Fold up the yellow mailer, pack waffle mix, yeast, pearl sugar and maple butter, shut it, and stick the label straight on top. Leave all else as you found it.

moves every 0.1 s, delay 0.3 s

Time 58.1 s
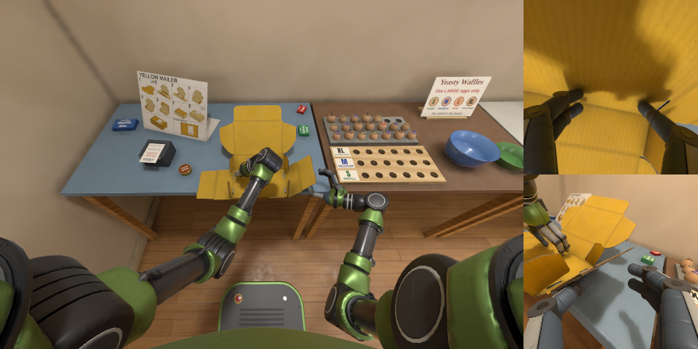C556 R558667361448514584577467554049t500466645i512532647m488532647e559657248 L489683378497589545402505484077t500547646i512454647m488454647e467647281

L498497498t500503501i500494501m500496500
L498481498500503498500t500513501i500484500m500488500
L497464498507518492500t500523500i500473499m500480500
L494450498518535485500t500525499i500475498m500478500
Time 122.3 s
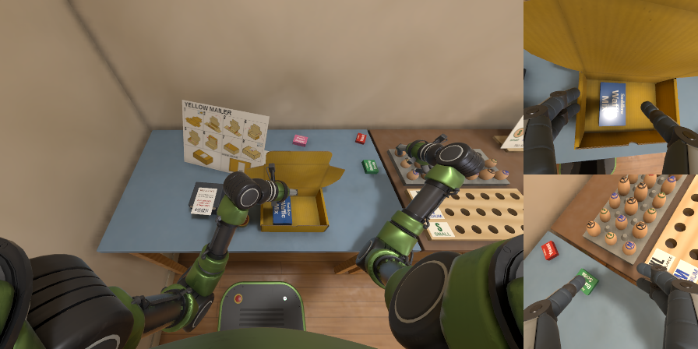C556 R649646372535588532558507419072t500455646i512544647m488544646e591641283 L510646333517584551599485492086t500552645i512449647m488449646e450657249

R524504536490504510500 L417494512517490501500
R513502521495502505500 L414496513518489502500
L413496513518487503500
L412497514517486504500
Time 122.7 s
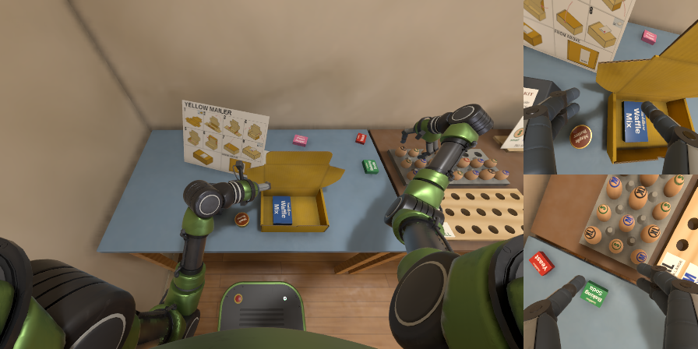C556 R659648388519597512550500413072t500455646i512544647m488544646e605618302 L486642338515573567599484496087t500552645i512449647m488448646e444657235

L412497515516485504500
L413498515516484505500
L413499516515483505500
L413499516514483506500
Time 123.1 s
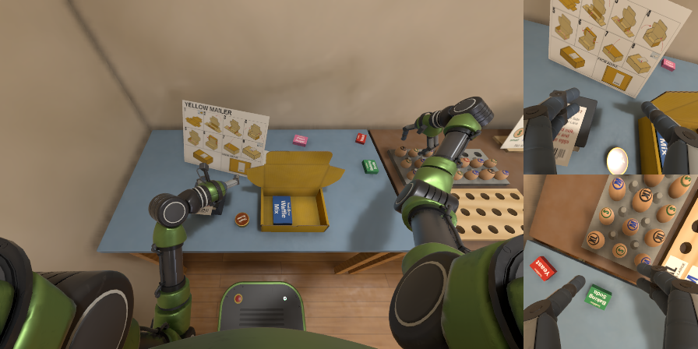C556 R661648391518598510549500413072t500455646i512544647m488544646e607614304 L460640343503560580599487506087t500552645i512449647m488448646e448656225

L419498514512484505500
L429498512510486505500
L448498509507490503500
L468499505
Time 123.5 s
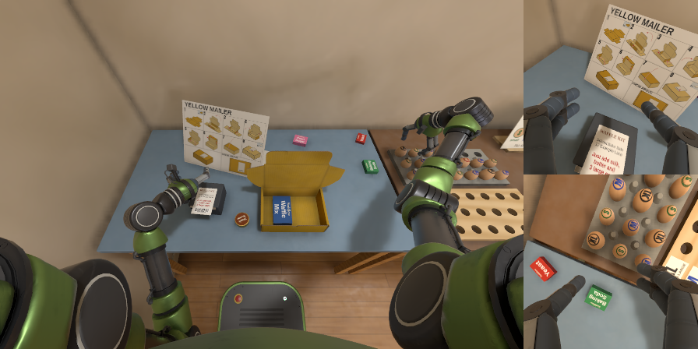C556 R661649391518598510549500413072t500455646i512544647m488544646e607614304 L436640348488548587598490519087t500552645i512449647m488448646e452656224

hold
L494500500
hold
L499500499500499500500
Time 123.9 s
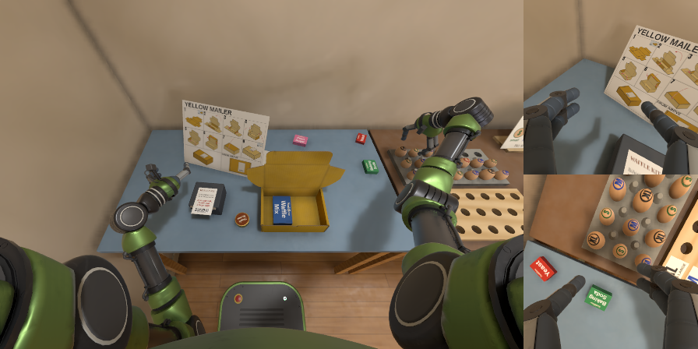C556 R661649391518598510549500413072t500455646i512544647m488544646e607614304 L420639350477541588595491528087t500552645i512449647m488448646e454656229

R499498499 L499500499
hold
hold
hold
hold
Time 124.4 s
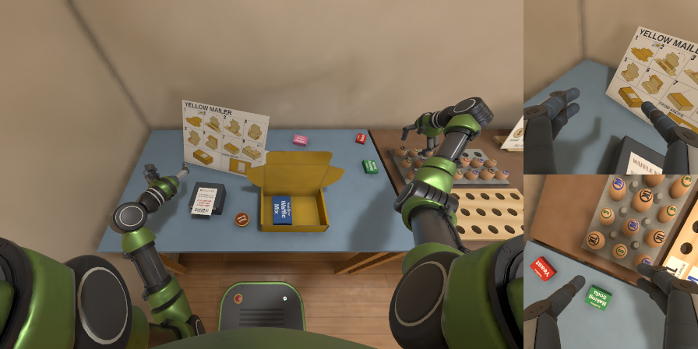C556 R661649391518598510549500413072t500455646i512544647m488544646e607614304 L420639351476541588595491530087t500552645i512449647m488448646e454656229

L498500499
R498498499
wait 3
L499500499
B499498502
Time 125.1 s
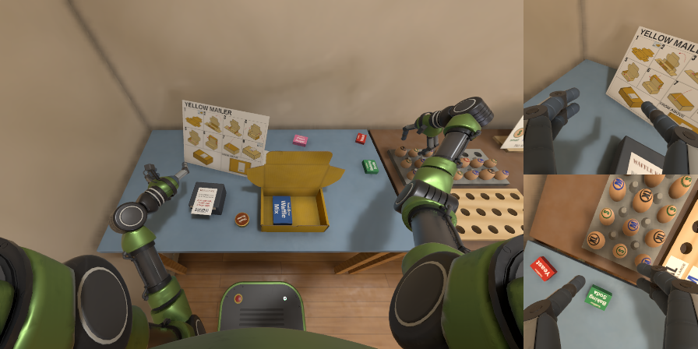C556 R661648391518598510549500413072t500455646i512544647m488544646e607614304 L419639351476541588595491530087t500552645i512449647m488448646e454656229

B496491508
B491482517
B487472526
B483464534
B481456541
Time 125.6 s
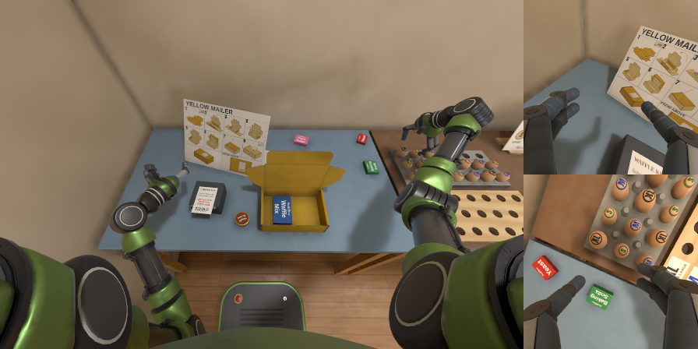C556 R661648390518598510549500413072t500455646i512544647m488544646e608614303 L420640350477541588595491530087t500552645i512449647m488448646e455656228

B478450546
B476444551
B474441555
B474438558
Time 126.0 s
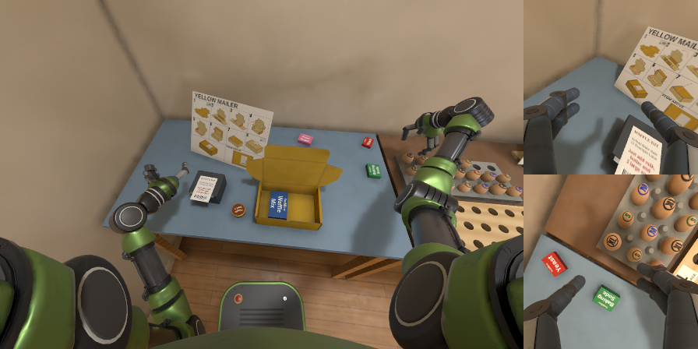C556 R661648391518598510549500413072t500455646i512544647m488544646e607614304 L420639351477541588595491529087t500552645i512449647m488448646e454656229

B473437559
R500499499 B473436559
B474438558
B475441555
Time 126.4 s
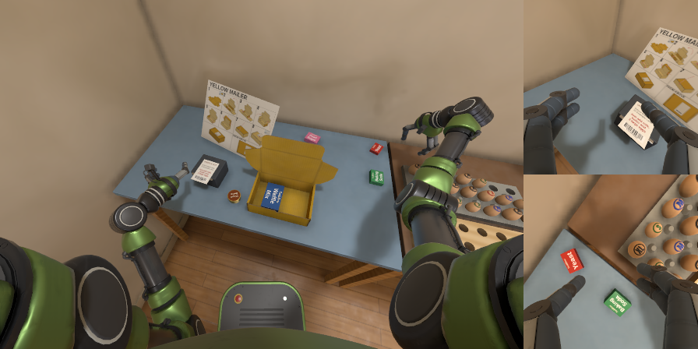C556 R661648391518598510549500413072t500455646i512544647m488544646e605614304 L419639351476541588595491529087t500552645i512449647m488448646e451656232

B477446550
B479452545
B482458540
B484466533
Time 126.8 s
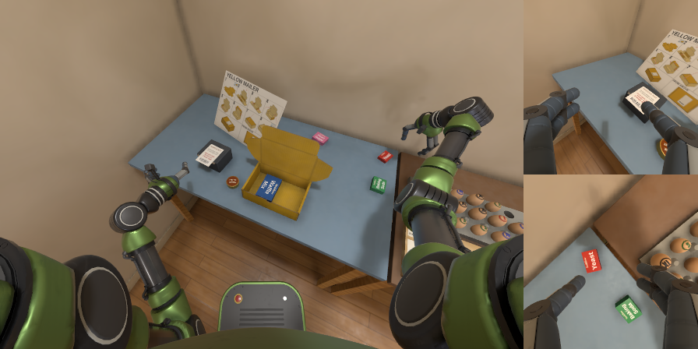C556 R661649391518598510549500413072t500455646i512544647m488544646e605614304 L419639351476541588595491529087t500552645i512449647m488448646e450656232

B488474524
B492484515
B496492507
hold
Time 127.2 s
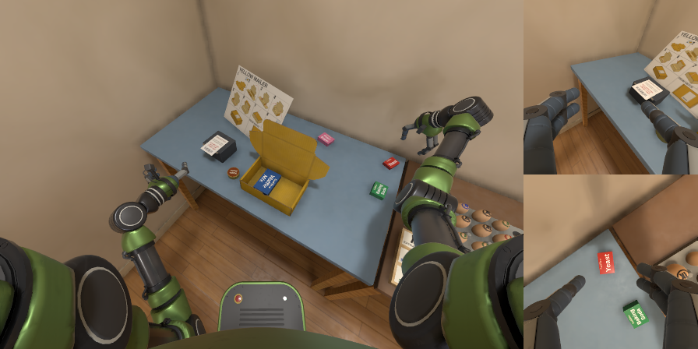C556 R660649391518598510549500413072t500455646i512544647m488544646e605614304 L419639351476541588595491530087t500552645i512449647m488448646e451656230

hold
hold
hold
hold
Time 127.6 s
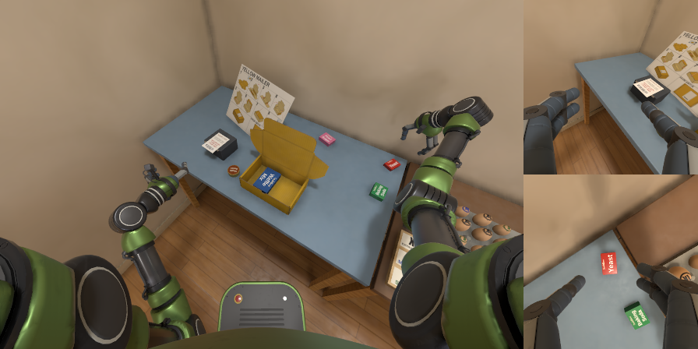C556 R661648391518598510549500413072t500455646i512544647m488544646e606614304 L419639351476541588595491530087t500552645i512449647m488448646e454656229

hold
hold
hold
hold
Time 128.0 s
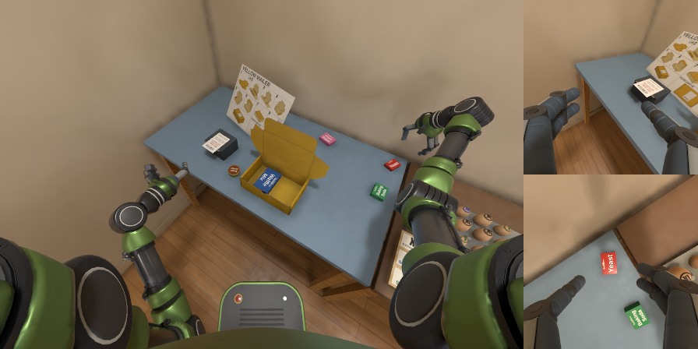C556 R661648391518598510549500413072t500455646i512544647m488544646e606614304 L419639351476541588595491530087t500552645i512449647m488448646e454656229

hold
hold
R499500499 L499501499
R499506499e500507501 L499507499e499508501
R499515499e500516501 L499516499e499517501
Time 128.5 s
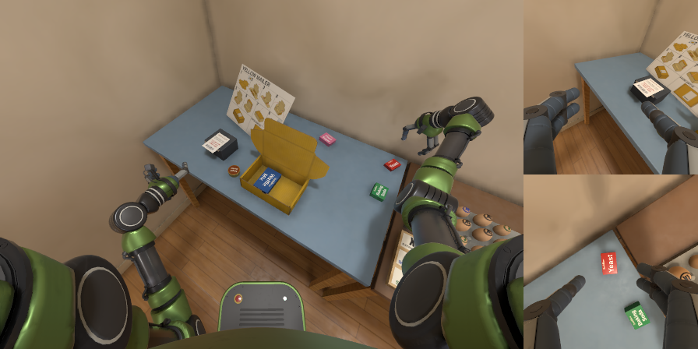C556 R661648391518598510549500413072t500455646i512544647m488544646e607614304 L419639351476541588595491530087t500552645i512449647m488448646e454656229

R499524499e500524501 L499525499e500525500
R499528499e500528501 L499529499e500528500
R499526499e500528501 L499527499e499529501
R499519499e500522501 L499520499e499523502
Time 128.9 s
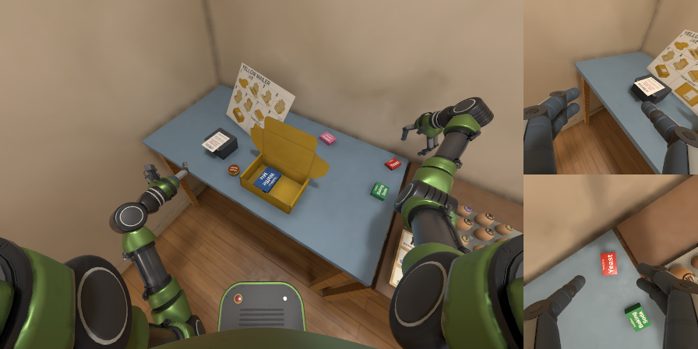C556 R661649391518598510549500413072t500455646i512544647m488544646e607613304 L419640351476541588595491530087t500552645i512449647m488448646e454655229

L499511499
hold
hold
hold
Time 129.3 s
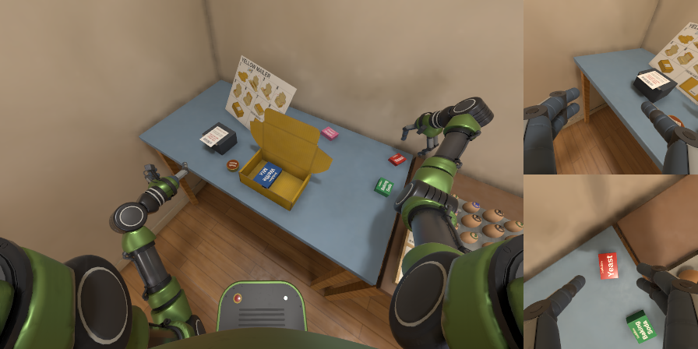C556 R661648391518598510549500413072t500455646i512544647m488544646e607614304 L419639351476541588595491530087t500552645i512449647m488448646e454656229

R499510500t500503500i500497500m500497500
R499522502t500505500i500495500m500495500
R499536503t500505500i500495500m500495500
R499544504t500505500i500495500m500495500
R499546502t500505500i500495500m500495500
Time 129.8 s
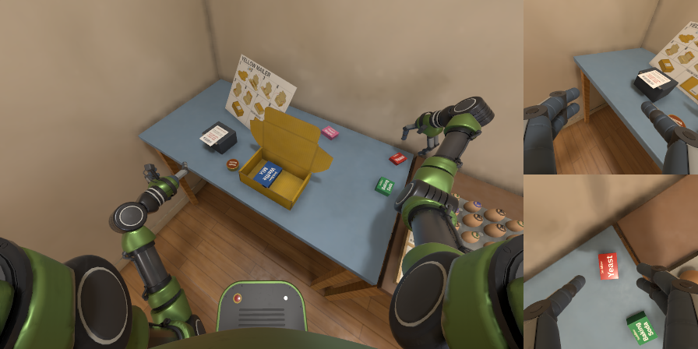C556 R661650391518598510549500413069t500456646i512543647m488543646e606614304 L419639351476541588595491530087t500552645i512449647m488448646e454656229

R499542501t500505500i500495500m500495500
R499535500t500505500i500495500m500495500
R499528499t500505500i500495500m500495500
R499518499t500505500i500495500m500495500
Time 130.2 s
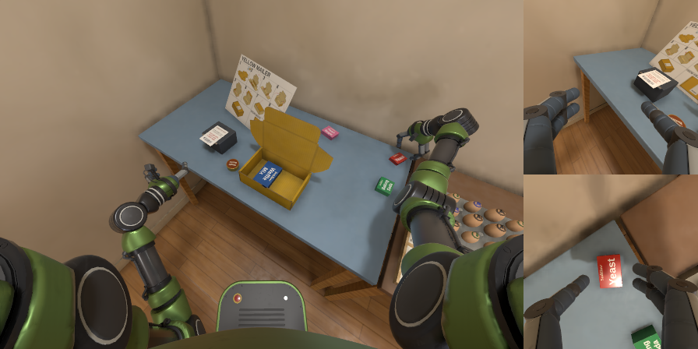C556 R661661392518598510549500413059t500462646i512538647m488537646e606615304 L419639351476541588595491530087t500552645i512449647m488448646e454656229

Rt500505500i500495500m500495500
Rt500505500i500495500m500495500
Rt500505500i500495500m500495500
Rt500502500i500498500m500499500
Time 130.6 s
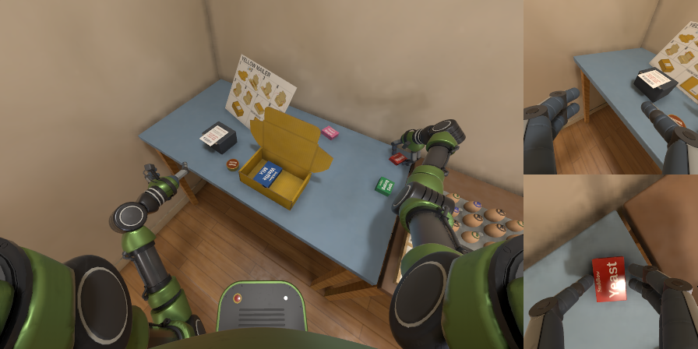C556 R661672392518598510549500413046t500468646i512531647m488531647e606616304 L419639351476541588595491530087t500552645i512449647m488448646e454656229

Rt500505499i500496499m500497500
Rt500508497i500494498m500494498
R499500499t500509497i500493498m500493498
R499497499t500509497i500492498m500492498
R499485499t500509498m500492499
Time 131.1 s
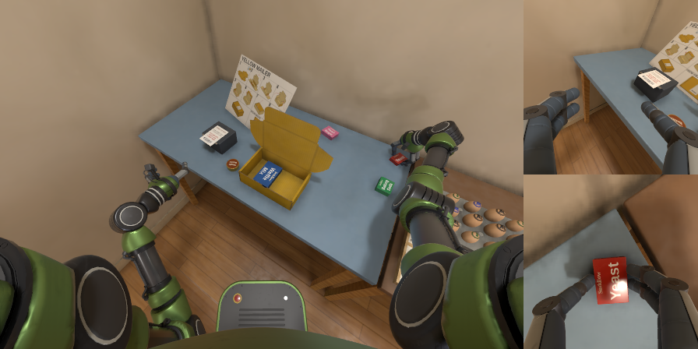C556 R661672392518598510549500413042t500471646i512529647m488530647e606616304 L419639351476541588595491530087t500552645i512449647m488448646e454656229

R498468498
R494449492
R488437483
R478439467500499500500
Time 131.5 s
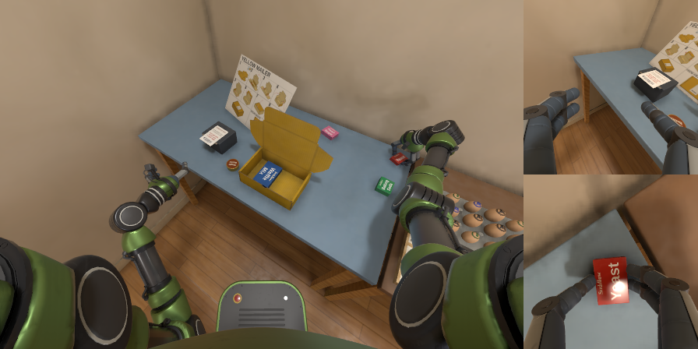C556 R661670392518598510549500413040t500472645i512529647m488529646e605616304 L419639351476541588595491530087t500552645i512449647m488448646e454656229

R468449452500497500500
R458466438500496500500
R452479431499495500500
R447489429499495500500
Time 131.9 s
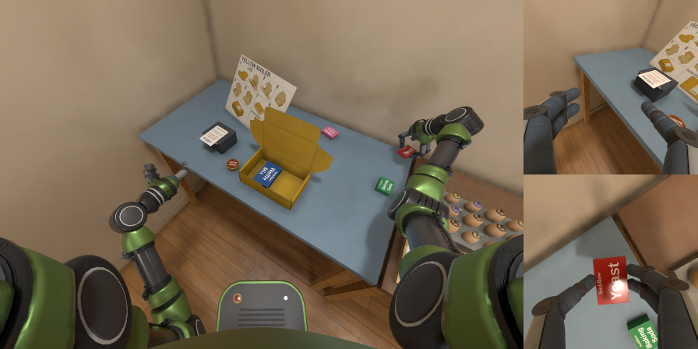C556 R656651385518598511550501414040t500472645i512529647m488529647e603623299 L419639351476541588595491530087t500552645i512449647m488448646e454656229

R444493430499494500500
R439496434499494500500
R434497440499494501500
R427498448499493501500
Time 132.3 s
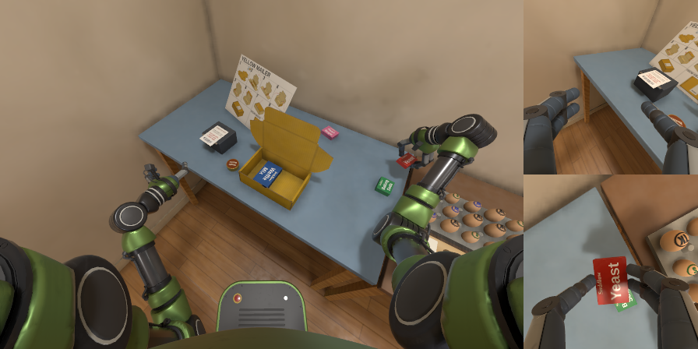C556 R641646364518598512555500416040t500472645i512529647m488529647e594638287 L419639351476541588595491530087t500552645i512449647m488448646e454656229

R423499455499493501500
R419499462499492501500
R417499467499492501500
R416499470499492501500
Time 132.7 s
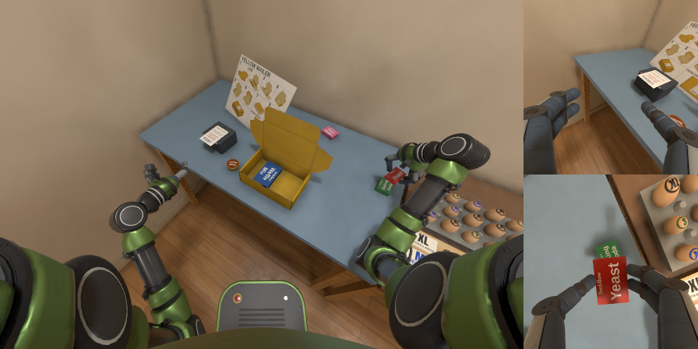C556 R623645349517598513560500420040t500472645i512529647m488529647e585646278 L419639351476541588595491530087t500552645i512449647m488448646e454656229

R415500472499492501500
R414500474499492501500
R414500477500492501500
R413500486500492501500
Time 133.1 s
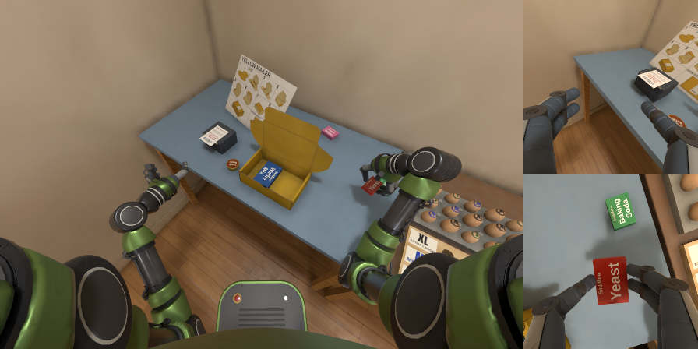C556 R597645339516598514566500425040t500472645i512529647m488529647e572653268 L419639351476541588595491530087t500552645i512449647m488448646e454656229

R413500496500493501500
R415500510500493501500
R417500523500493501500
R421500536500493501500
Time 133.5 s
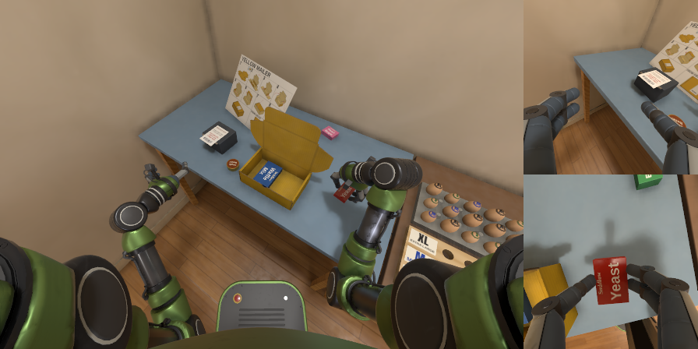C556 R571645333515598515572500431040t500472645i512529647m488529647e562656259 L420639351476541588595491530087t500552645i512449647m488448646e454656229

R425500544500493501500
R427499550500493501500
R428499552500494501500
R429499554501494500500
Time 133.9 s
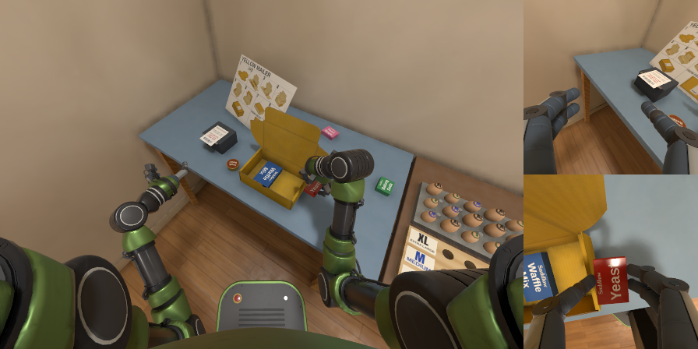C556 R543645342514598516577499437040t500472645i512529647m488529647e555655265 L420639351476541588595491530087t500552645i512449647m488448646e454656229

R430499553501495501500
R438499547501496501500
R448499539501497501500
R465499526
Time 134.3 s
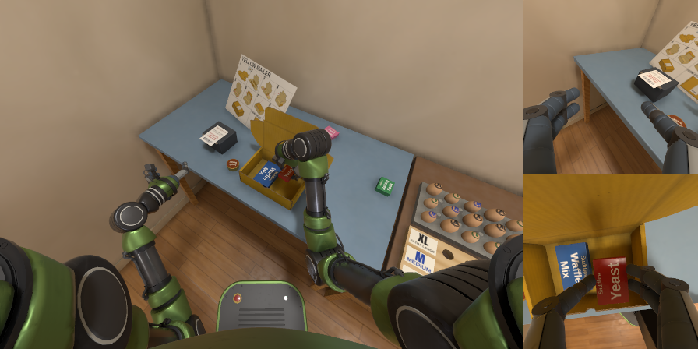C556 R524645356513598516581499441040t500472645i512529647m488529647e549651275 L420639351476541588595491530087t500552645i512449647m488448646e454656229

hold
R493499506
hold
hold
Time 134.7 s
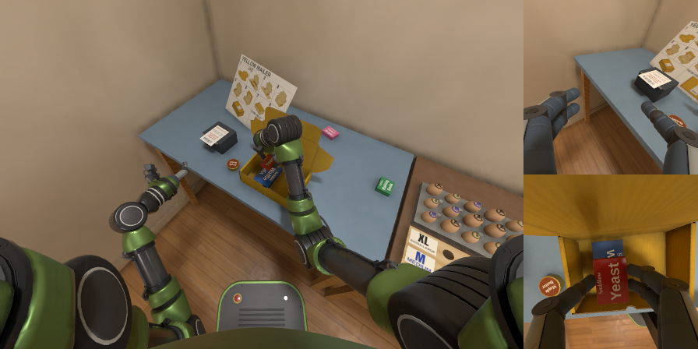C556 R508645367512598517583499444040t500472645i512529647m488529647e541645286 L420639351476541588595491530087t500552645i512449647m488448646e454656229

hold
hold
hold
R502500499
hold
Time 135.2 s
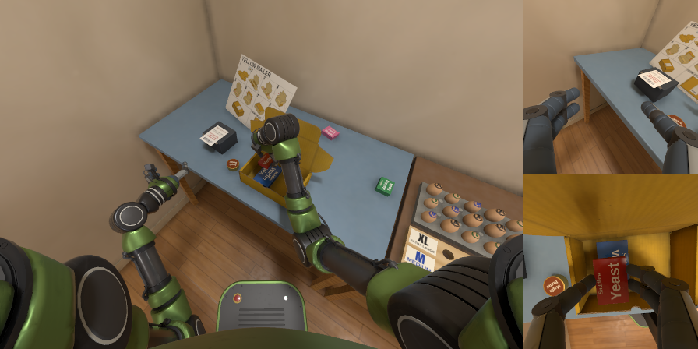C556 R507645369512598517583500444040t500472645i512529647m488529647e540645287 L420639351476541588595491530087t500552645i512449647m488448646e454656229

R502500500
hold
Rt500508499i500492498m500492498
hold
hold
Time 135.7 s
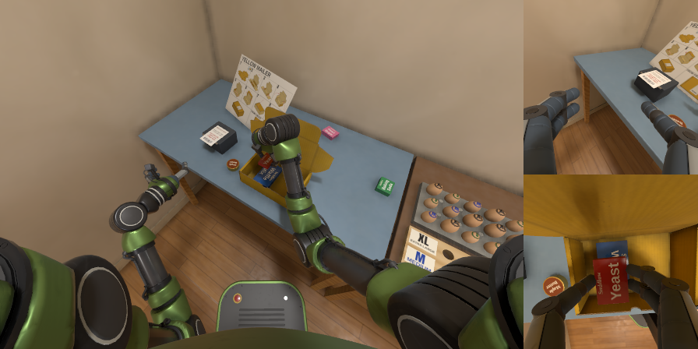C556 R507645369512598517583500444040t500472645i512529647m488529647e540645287 L420639351476541588595491530087t500552645i512449647m488448646e454656229

R502509498
R502520498
R503532498
R502538499
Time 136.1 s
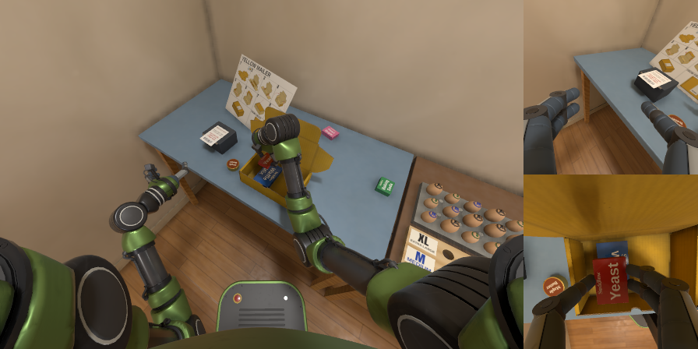C556 R507646369512598517583500444040t500471646i512528646m488528646e540645287 L420639351476541588595491530087t500552645i512449647m488448646e454656229

R502538499
R501535499
R501529499
R501523499
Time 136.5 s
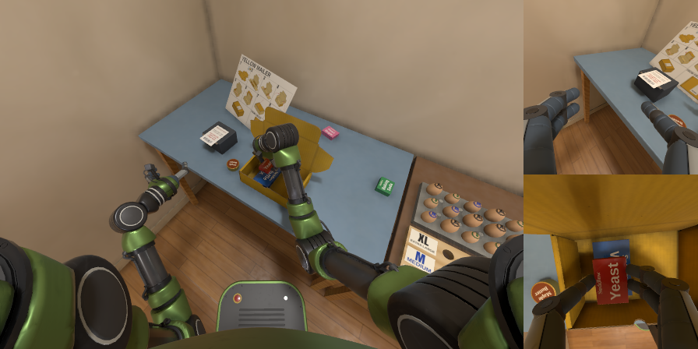C556 R508656369512598517583500444040t500471646i512528646m488528646e542648281 L420639351476541588595491530087t500552645i512449647m488448646e454656229

R501515499
hold
hold
hold
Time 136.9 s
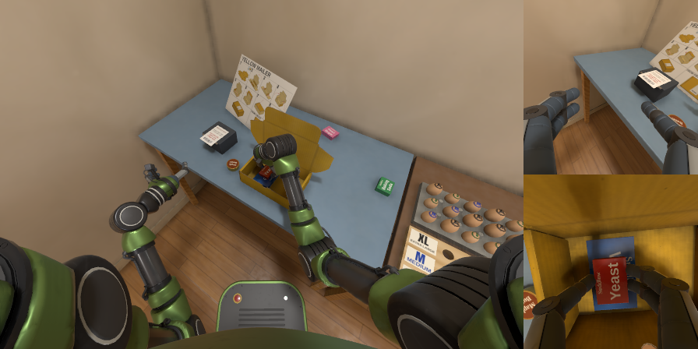C556 R508665369512598517583500444040t500471646i512528646m488528646e544650278 L420639351476541588595491530087t500552645i512449647m488448646e454656229

R500500499
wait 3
R500489499t500505499i500496499m500496499
R501477498501500500500t500499500i500499500m500499500
R506461495506498500500t500498500i500502500m500501500
R515452489512496498500t500498500i500503500m500503500
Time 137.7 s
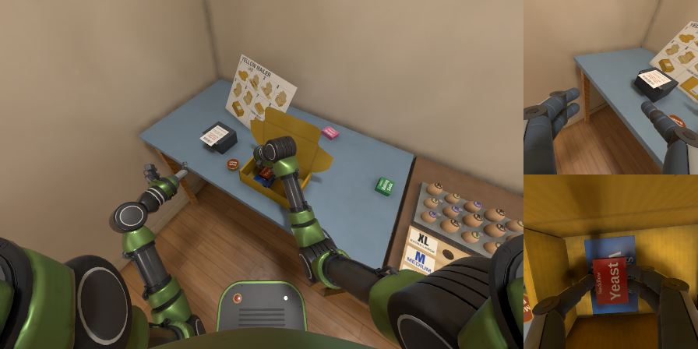C556 R508665369512598517583500444040t500471646i512528646m488528646e544650277 L420639351476541588595491530087t500552645i512449647m488448646e454656229

R532454478523490493500t500497500i500504500m500504500
R548462467531484485500t500492500i500508500m500508500
R561476459535478476500t500485500i500515500m500515500
R568487455534475467500t500484500i500515500m500516500
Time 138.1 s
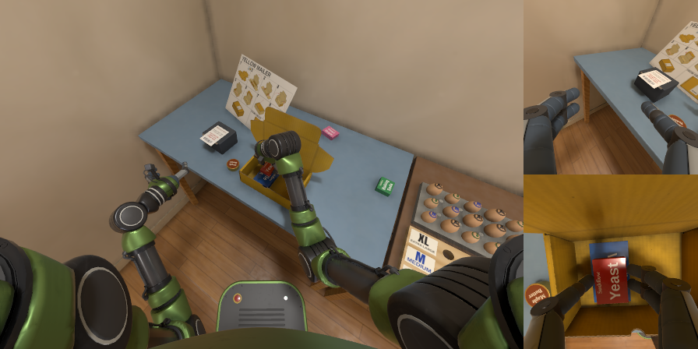C556 R512652366513595528585504448046t500468646i512531646m488531646e545651276 L420639351476541588595491530087t500552645i512449647m488448646e454656229

R570495455530474459500i500511500
R569500456526474454500
R566501458521474450500m500502500
R565502461517475447500
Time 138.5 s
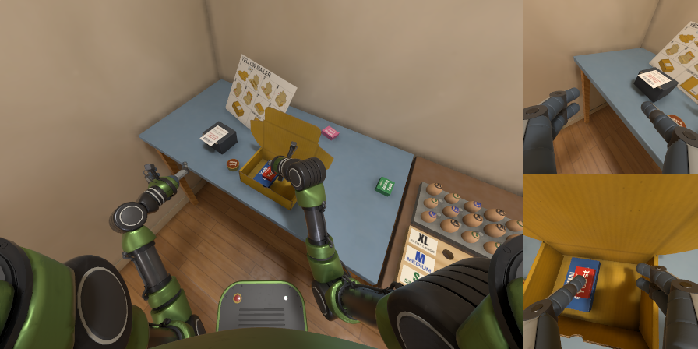C556 R529647357524576561595496468075t500453646i512545647m488545646e552656257 L420639351477541588595491529087t500552645i512449647m488448646e454656229

R564502467512477445500
R564503475509479443500
R561503494507480442500
R556504514505480442500
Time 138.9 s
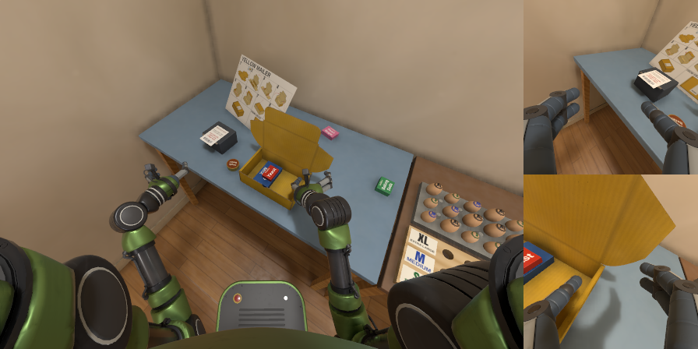C556 R553646344536539585584446490082t500450646i512549647m488549646e561654219 L419639351476541588595491529087t500552645i512449647m488448646e454656230

R546504534503478443500
R535504547501476444500
R525503555499474445500
R519502558498473446500
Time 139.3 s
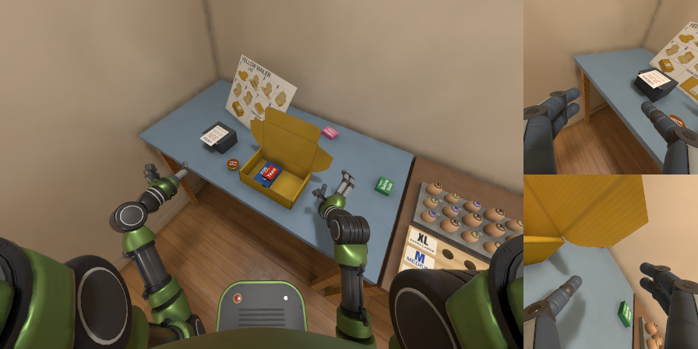C556 R570647344532513594545411497082t500450646i512549647m488549646e557651210 L420639351476541588595491530087t500552645i512449647m488448646e454656230

R516501558496472447500
R515500558494472447500
R515499559492472447500
R515498560491472447500
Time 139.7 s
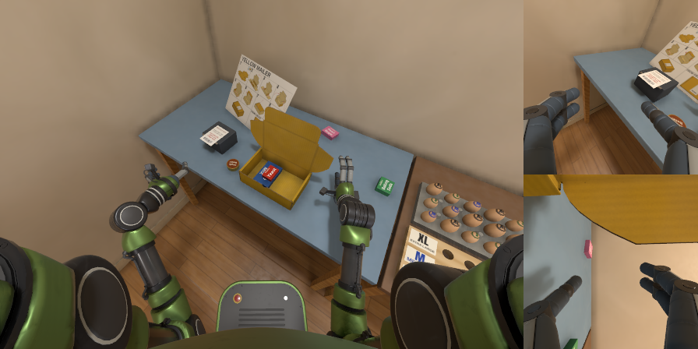C556 R578647363505500600480402501082t500450646i512549647m488549646e554656228 L420639351476541588595491530087t500552645i512449647m488448646e454656229

R514498560490472447500
R514497561488471448500
R514496563486471448500
R514495566484471449500
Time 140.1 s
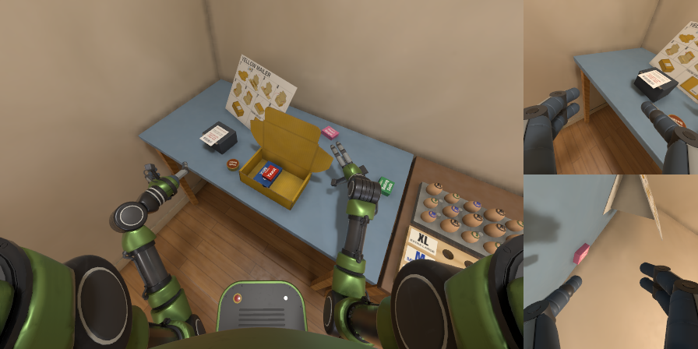C556 R581647382477514596430429494082t500450646i512549647m488549646e559657250 L420639351476541588595491530087t500552645i512449647m488448646e454656229

R513495569482470450500
R513495572480470453500
R513496574476470457500
R512497575474471462500
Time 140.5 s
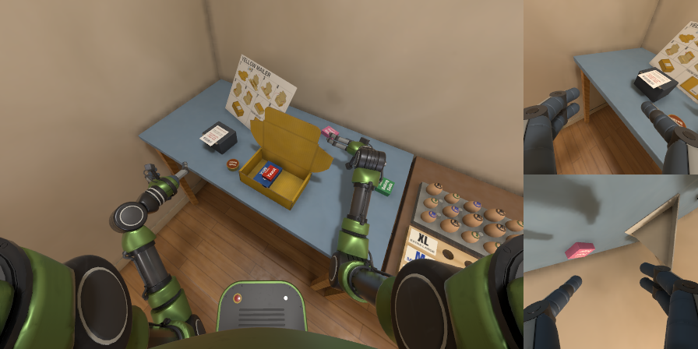C556 R585648400465541584408467478082t500450646i512549647m488549646e565653269 L419639351476541588595491530087t500552645i512449647m488448646e454656229

R510501567473475471500
R508506554474480480500
R505507535480487488500
hold
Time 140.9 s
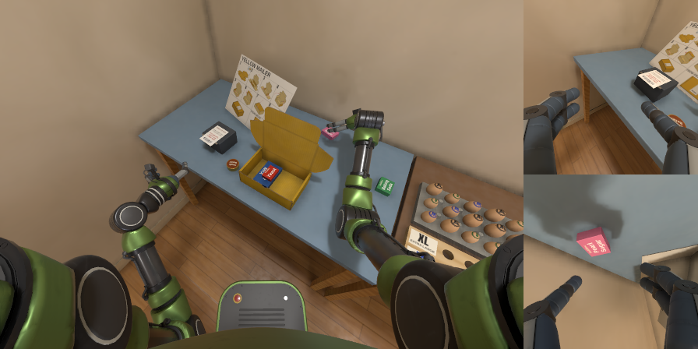C556 R589648426469578554414501449082t500450646i512549647m488549646e572631306 L419639351476541588595491530087t500552645i512449647m488448646e454656229

hold
R500501500498500499500
hold
hold
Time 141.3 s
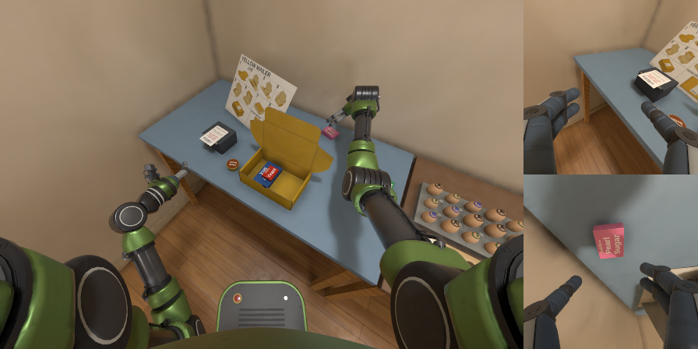C556 R591650434472589536421500439082t500450646i512549647m488549646e574615319 L420639350476541588595491530087t500552645i512449647m488448646e454656228

R499499500
hold
Rt500501500i500498500m500498500
R500506498t500504500i500495500m500495500
